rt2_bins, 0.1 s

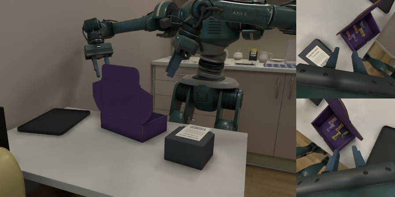R 471 -276 211, 19 42 -89, 81 -58 -10, 35. L 520 49 254, 9 -39 -92, -83 -54 15, 35. Base. Camera 1249 403 377, -83 -50 -26, -52 86 1

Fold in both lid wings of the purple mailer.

0 129 124 126 131 124 142 175 129 129 124 123 124 116 174 128 128 128
